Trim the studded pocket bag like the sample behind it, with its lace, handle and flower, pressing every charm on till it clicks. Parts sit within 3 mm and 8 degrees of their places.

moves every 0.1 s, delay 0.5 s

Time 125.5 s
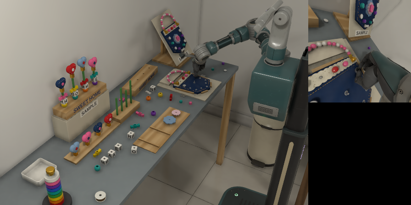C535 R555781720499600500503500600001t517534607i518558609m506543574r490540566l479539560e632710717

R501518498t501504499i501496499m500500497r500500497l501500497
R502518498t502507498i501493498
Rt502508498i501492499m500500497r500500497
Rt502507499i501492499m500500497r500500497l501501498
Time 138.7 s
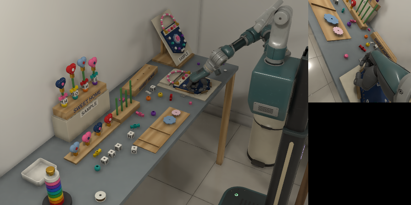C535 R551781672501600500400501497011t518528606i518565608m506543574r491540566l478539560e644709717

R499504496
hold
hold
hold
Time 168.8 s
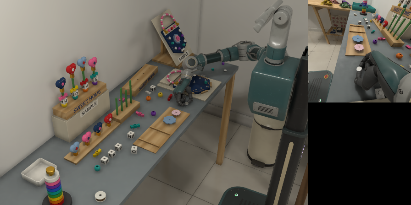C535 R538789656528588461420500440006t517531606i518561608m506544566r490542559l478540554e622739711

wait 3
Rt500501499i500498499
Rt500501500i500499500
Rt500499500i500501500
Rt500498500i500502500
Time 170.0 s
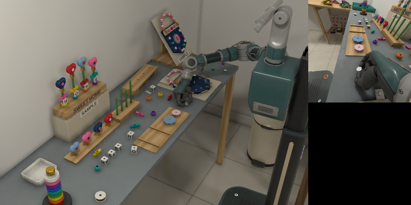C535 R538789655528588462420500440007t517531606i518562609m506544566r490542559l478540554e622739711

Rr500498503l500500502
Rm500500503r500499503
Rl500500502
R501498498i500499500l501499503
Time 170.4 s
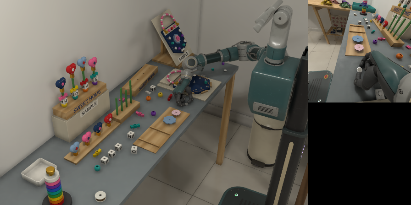C535 R538789655528588462420500440013t517527606i518566609m506544567r490542560l478540554e622739711

hold
R500495499l501499501
R500489499501500501500
R500486499505500504500t500501500i500499500
R501489499510499508500t500504499i500497499m500500499r500500499l500500499
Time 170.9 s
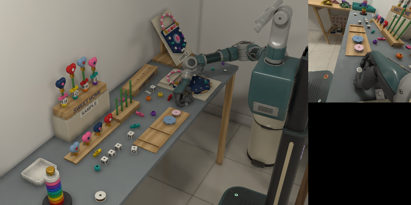C535 R538789655528588462420500440015t517526606i517569608m506544574r490540565l478540557e622739711

R502493498513499510500t500501500i500499500m500500501r499500500l500500501
R501494498514499511500t500503499i500497499m500500499r500500499l500500499
R501495498514499512500t500499500i500499500m500500501r500500501l500500501
R501495498514499512500i500500501
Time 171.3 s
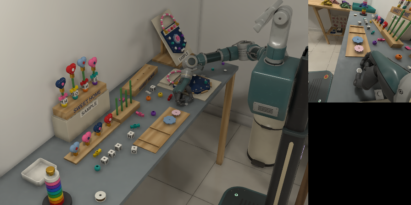C535 R538788655528588462420500440015t517526606i517568608m506544574r490540566l479539559e622738711

R501497498513499510500t500499501i500501501
R501500499510500508500
R500501499506500505500
R501501498
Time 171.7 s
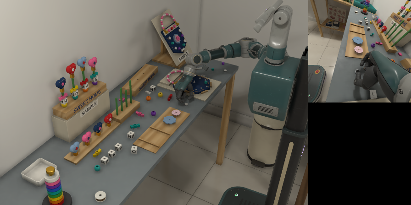C535 R538784656516596478420500439011t517528606i517566607m506544574r490540565l479539559e624735713

hold
hold
hold
R501505499
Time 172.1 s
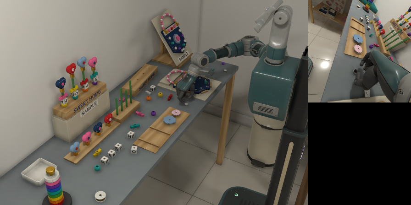C535 R537783656502600496421499439012t517528607i518566608m506544574r490540566l479539560e627733714

R501511499501500501500
R501514499
R501512498
R501509499
R500506499
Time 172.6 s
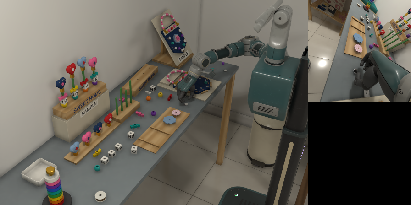C535 R537783656500600498421499439012t517528607i518566608m506544574r490540566l479539560e627733714

R500503499
hold
hold
Rt500503500i500497500
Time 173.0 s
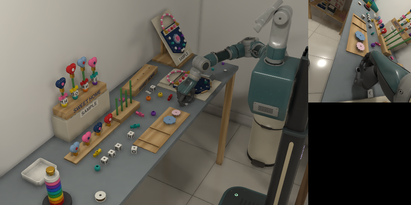C535 R537788656500600499421499439012t517528607i518566608m506544574r490540566l479539560e627735713

Rt500505500i500495500
Ri500495500
Ri501494500
Rt500499499i500498499l500500499
Rt501501498i501497497m500500498r500500498l500500498
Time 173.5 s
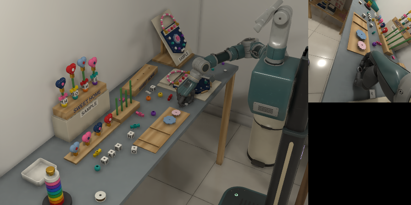C535 R537790656500600499421499439012t517528607i518566608m506544574r490540566l479539560e628736713

Rt501505497i501495496m500500497r500500497l501500497
Rm500500497r500500497
Rt500506498i501494498m500500497r500500497l501501497
Rt500505498m500500497r500500497
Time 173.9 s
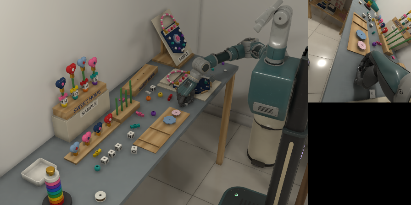C535 R538790656500600499421499439006t517532607i518562609m506544574r490540566l479539560e628736713

Rt500503499i501496499m500500497r500500497l500500498
Rt500502499i500497499m500500497r500500497l500500498
R500499499m500500497r500501498l500501498
R500493499l500501499
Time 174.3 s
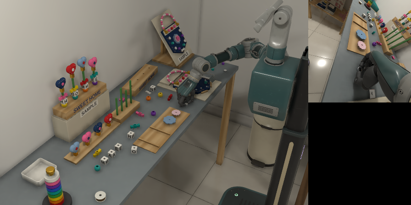C535 R537790656500600499421499439006t518532606i518561607m506544572r490540564l479539558e628736713

R501486500r499502500e501491503
R504478504
R507474511
R514476523i501496498
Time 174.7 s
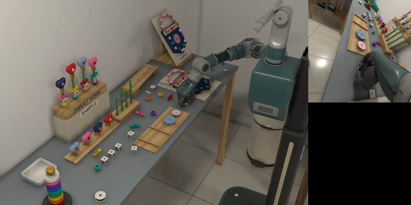C535 R538790656500600499421499439006t518532606i518561608m506544568r490540560l479540554e628736713

R520480534r500500499
R525487543
R527494546
R527498548m500501500
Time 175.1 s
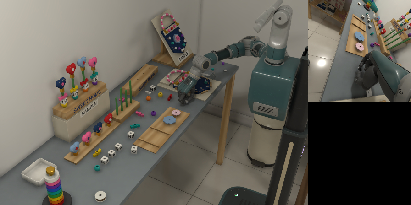C535 R538786657500600499421499439006t518532606i518561608m506544566r490541559l479541553e628732714

R527499548
R526500546
R525501543
R522501538
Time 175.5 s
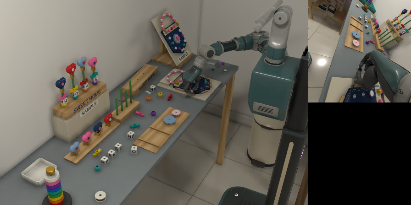C535 R546776671499600499421499439006t518532606i518561608m506544566r490542559l479541553e641725716

R519503533
R515505527
R512506521
R508508512
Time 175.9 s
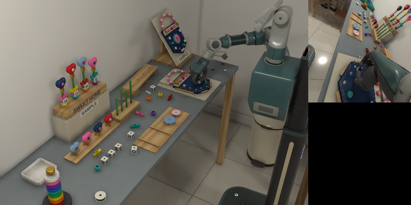C535 R558776691499600499421499439006t518532606i518561608m506545566r490542559l479541553e657719714

R504508505
R501506500
R500502499
hold
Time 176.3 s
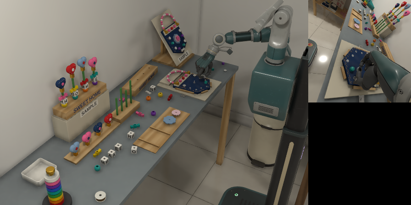C535 R566778706499600499421499439006t518532606i518561608m506545566r490542559l479541553e664716713

hold
R501502499
R501505499
R500507499
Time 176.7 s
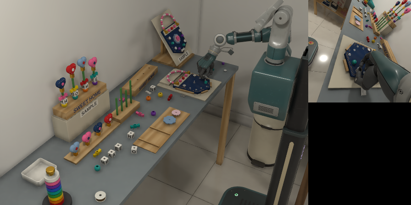C535 R568781710499600499421499439006t518532606i518561608m506545566r490542559l479541553e665715712

R500506499
R500504498
R500502498
hold
hold
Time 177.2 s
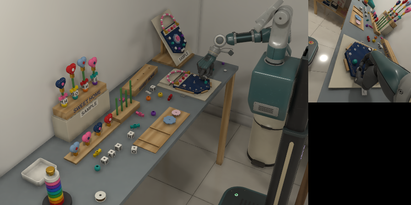C535 R568782710499600499421499439006t518532606i518561608m506545566r490542559l479541553e665716712

R501500499
hold
Ri500497498
Rt500501500i500499500
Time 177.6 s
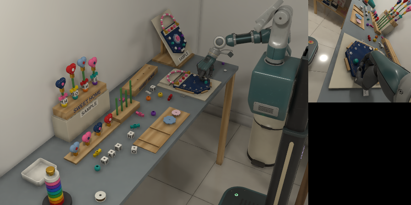C535 R568784710499600499421499439006t518532606i518561608m506545566r490542559l479541553e664716712

Rt500499500i500501500
R500499498t500498500i500501500
Rt500497500i500502500
Rt500497501i500503500
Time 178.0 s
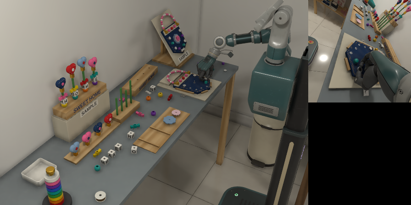C535 R568784710499600499421499439006t518532606i518561608m506545566r490542559l479541553e664716712

Rt500498500i500503500m500500502r500500501l500500501
Rm500499505r500498503l500499504
Rm500499505r500498504
Rm500499505r500498503l501499504
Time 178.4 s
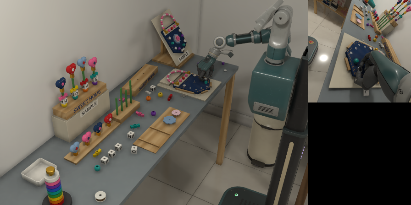C535 R568784710499600499421499439007t518531606i518562608m506545566r490542559l479541553e664716712

R500498499t500503500i500497499m500500504r500500504l501499503
R500493500t500505500i500494499
R500488500i500495500
R500491500i501495500
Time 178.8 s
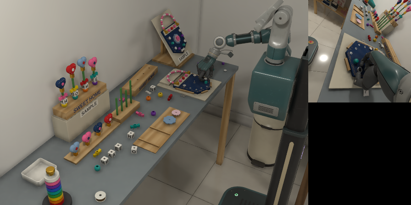C535 R568784710499600499421499439012t518528606i518565608m506544567r490541559l478541554e664716712

Ri501496500
R500500499t500502500
R500501499t500503500i500498500
R500503499t500503500
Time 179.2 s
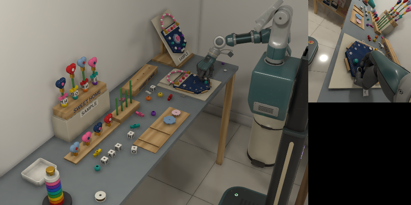C535 R568784710499600499421499439009t518529606i518564608m506543573r490539565l479539559e664716712

R500505499t500500499i500498499
R501508499t500505497i501494497m500500498r500501498l500501498
R501512498t500499500i500499500m499500500r500500501l500501500
R501514498t500503499i500497499m500500499r500500499l500500499
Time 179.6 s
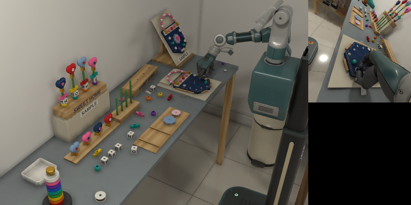C535 R568781710499600499421499439002t518534606i519558608m506544574r490540566l479539559e664716712

R502516499t501505499i501497500m500500497r500500497l500500497
R502516499t501504500i500497500r500500497l501500497
Rm500500497r500500497
Rm500500497r500500497l501501498
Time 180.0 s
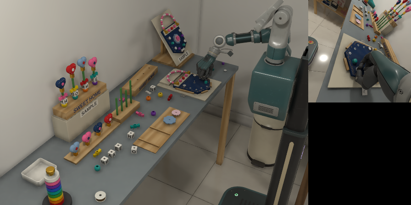C535 R568783710499600499421499439000t518536605i519555606m506544574r490540565l479539559e664716712

hold
R503513500t501504501m500500498l500500498
R503505500t501501502i500500503m500500501r500500501l501500500
R503496501t501497503i499505504m500499503r500500502l501499502
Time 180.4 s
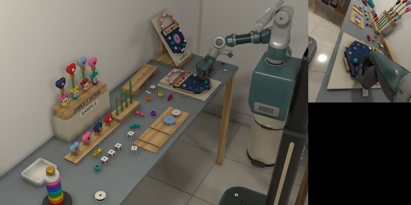C535 R567785710498600499421498439000t518540602i520552603m506544571r490540563l478539557e663717713

R504491506t500489503i498513504m500500505r500501505l501498503
R506488513500500500500t500489503i498513503m500500505l500499505
R511490525t500492502m500500502r500501503l500500503
R516495536i500502500m500500502r500500502
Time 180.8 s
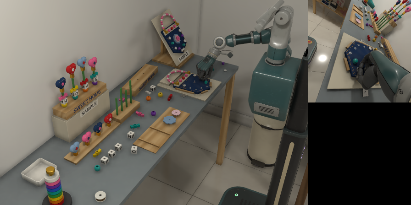C535 R567785710498600499421498439000t517540602i520552603m506544568r490540560l479540554e663717713

R519499544l500500501
R519500545
R518500543
R517500538
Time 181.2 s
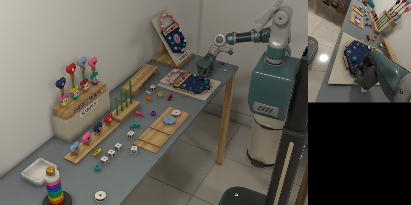C535 R569782713499600499421499439007t518532606i518563607m506543572r490540564l479538557e665716712

R514500531i499500500e492502503
R511501525e492502502
R507502516e493502502
R504505508
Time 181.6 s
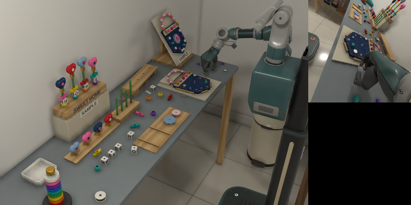C535 R577781731499600499421498439011t518529607i518566607m506543574r491540566l479539560e666715712

R502503502
hold
hold
R500499499
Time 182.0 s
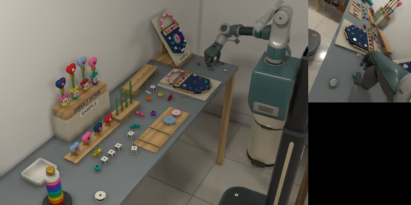C535 R583781745499600499421498439011t518528607i517566607m506543574r491540566l479539560e663716713

R500500499
R499505499
R499511498
R499514498500499500500
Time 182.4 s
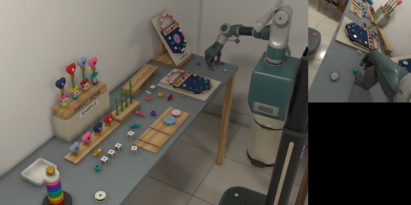C535 R584783747499600499421499439011t518528607i517566607m506543574r491540566l479539560e662716713

R500512499
R500509499
R500506498
hold
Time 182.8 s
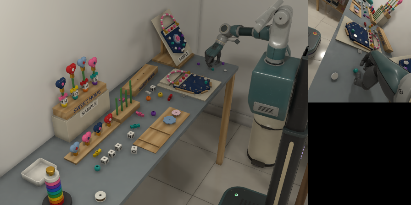C535 R584784747499600499421499439011t518528607i517566607m506543574r491540566l479539560e662717713

R501500499
Rt499503500i500498501
Rt500505500i501495501
Ri501495500
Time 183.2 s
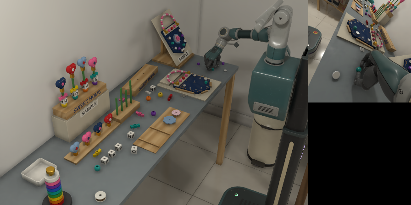C535 R584789747499600499422499438011t518528607i517566607m506543574r491540566l479539560e660719713

Ri501494500
Rt500498499i500499499
Rt500500498i500497498m500500499r500500499l500500499
Rt500503497i500496497m500500497r500500497l500500498
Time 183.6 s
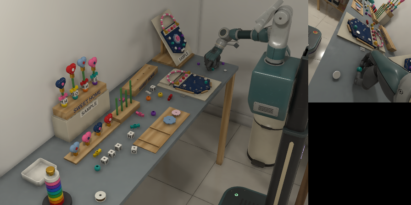C535 R584790747499600499422499438009t517530607i517565608m506543574r491540566l479539560e660719713

Rt501505498i501495498l501500497
Rm500500497r499500497
Rt500505498i501495498m500500497r499500497l501501497
Rt499502499i500496499m500500497r500500497
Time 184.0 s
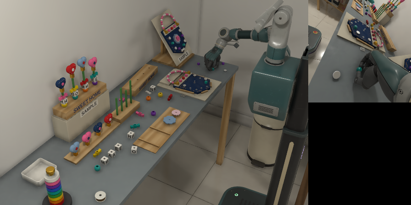C535 R584790747499600499422499438006t518531606i518561608m506543574r491540566l479539560e660719714

Ri500497499m500500497r500500497l500500498
Rm500500497r500501498l500501498
R500493498m500501498l500501499
R500486498
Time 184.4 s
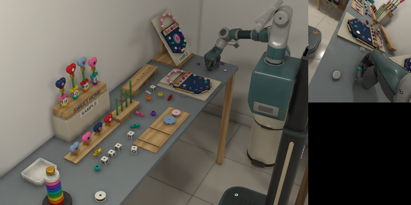C535 R584790747499600499422499438004t518532606i518560608m507543571r490540563l479539557e660719714

R497478494
R493475487
R487476476
R480479466
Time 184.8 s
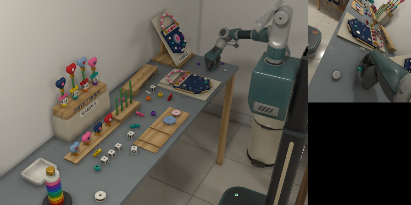C535 R584790747499600499422499438004t517533606i518560608m507543567r490541559l479540554e660719714

R475486458
R472493454
R471497453
R471498453500500500500
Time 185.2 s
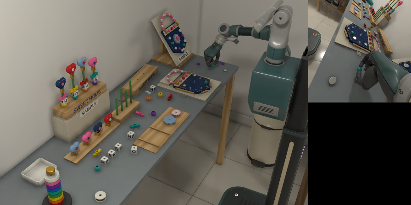C535 R582781744499600499422499438004t517533606i518560608m507544566r490541559l479540554e662717713

R471499453
R471499453
R473500455e481507503
R474500458e480506503
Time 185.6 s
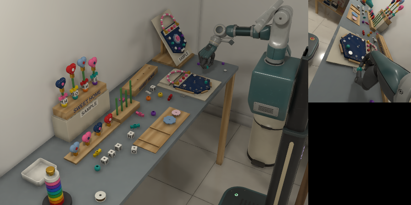C535 R570776727500600499422499438004t517533606i518560608m507544566r490541559l479540554e663716713

R477502462e479505503
R481503467e481507502
R485504473e483509500
R488506479e488507500
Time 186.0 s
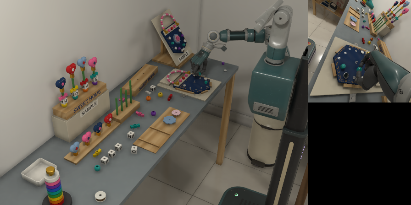C535 R557776708500600499422499438004t517533606i518560608m507544566r490541559l479540554e657719714

R493509487e493504500
R497509494e497503500
R500505497e498504499
hold
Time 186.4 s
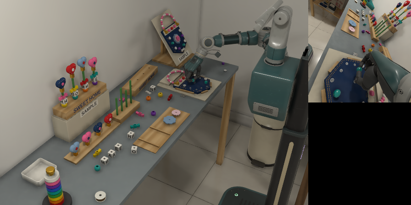C535 R548777693500600499422499438004t517533606i518560608m507544566r490541559l479540554e648722716

hold
hold
R501503499
R501507500
